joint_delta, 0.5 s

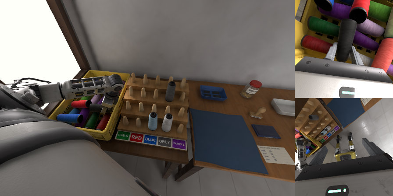R joints 151 14 -121 75 -32 99 -132, 396 -73 571, 0 0 -100, 0 -100 0, 110. L joints 10 64 -33 103 45 -102 149, 294 459 71, -26 41 -88, 84 54 0, 41. Torso joints 473. Base. Head 34 48. Camera 105 44 584, 56 37 -74, 56 -83 0

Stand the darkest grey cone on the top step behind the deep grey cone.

L482581608592659502492491 B500500500 E500500
